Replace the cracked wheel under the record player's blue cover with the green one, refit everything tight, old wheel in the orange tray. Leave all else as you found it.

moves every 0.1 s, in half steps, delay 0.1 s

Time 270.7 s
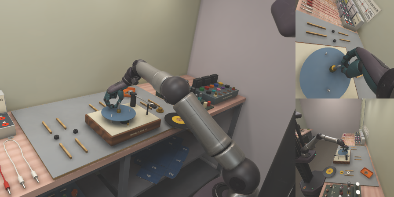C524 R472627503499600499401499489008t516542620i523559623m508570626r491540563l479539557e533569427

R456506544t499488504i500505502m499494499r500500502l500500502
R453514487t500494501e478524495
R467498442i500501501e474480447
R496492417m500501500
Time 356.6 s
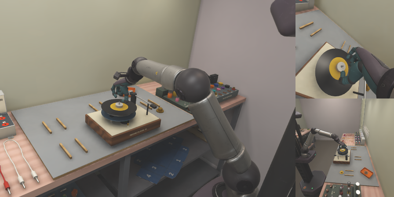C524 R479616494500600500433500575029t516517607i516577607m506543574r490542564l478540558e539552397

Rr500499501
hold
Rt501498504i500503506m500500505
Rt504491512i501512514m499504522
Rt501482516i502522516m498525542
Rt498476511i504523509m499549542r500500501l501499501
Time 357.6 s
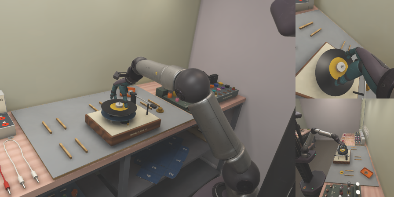C524 R479616494500600500434500575096t516489624i522604625m505596626r490540566l479539560e539552397

hold
hold
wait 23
R503500500t500515502i500490501m500490501
R504504499t500518502i500488501m500487501e491508495
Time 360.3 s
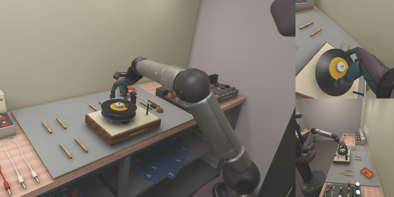C524 R479616494500600500434500575096t515488623i524605625m506606625r490540566l479539560e539552397

R504506499t500515501i500489500m500488500e486510493
R504506499t500504500i500491500m500489500e485512492
R504504499t500503500i500497500m500496500
R504506499i500497500m500496500
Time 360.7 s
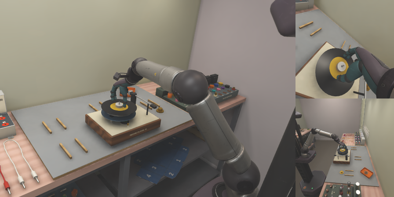C524 R479617494500600500434500575070t515505625i524590626m506591626r490540566l479539560e537554396

R503506497t500505500i500501500m500500499l500500499
R503506497t500501500i500498500m500498500
R503506497t500504500m500497500r500500499
R504506499t500499500m500499500r500501500
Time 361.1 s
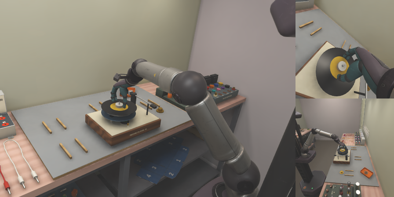C524 R479618494500600500434500575065t515508625i524588626m506588625r490540566l479539559e537554396

R504506499t500505500m500498500
R504506499t500498500m500501500l500500501
R504506499
R503506500m500501500
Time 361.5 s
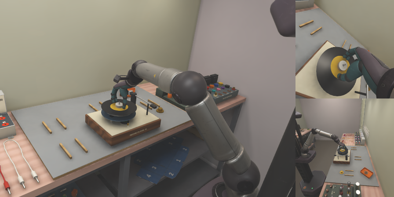C524 R480620494500600500434500575061t515510625i524586626m506586625r490541566l479539559e537554396

R501506502r500499500
R500504503
R499504506
R498504507
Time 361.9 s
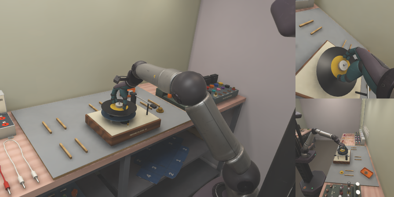C524 R479620494500600500434500575064t515507625i524586626m506586625r490540566l478539560e536554396

hold
Rt500503500m500499500l501500499
R503504500t500509500i500497500m500496500r500501498l501501498
Rt500514499i500494499m500494499r500500497l501500497
